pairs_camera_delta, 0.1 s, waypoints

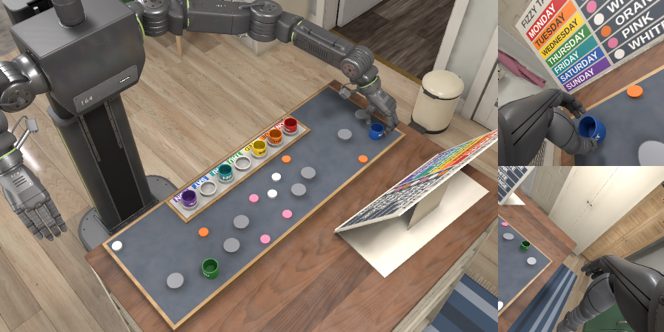R -385 90 963, 3 62 78, 67 57 -48, 81, tips 13 -10 103, 18 89 104, 3 90 105, -11 90 102, -24 88 86. L 365 -114 1417, 3 63 78, -83 -41 37, 42, tips 12 -11 104, 20 -66 105, 6 -66 105, -8 -34 55, -18 -33 50. Camera 1106, -3 -63 -78

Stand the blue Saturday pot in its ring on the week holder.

R: position x=+0 y=+0 z=+0 rotation rx=+0.0 ry=+0.0 rz=+0.0 | L: position x=+1 y=+8 z=+10 grip=-8 thumb thumb_x=+0 thumb_y=-4 thumb_z=+0 index index_x=+0 index_y=+5 index_z=+0 middle middle_x=+0 middle_y=+5 middle_z=+0 ring ring_x=+0 ring_y=+0 ring_z=-1 little little_x=+0 little_y=+0 little_z=+0
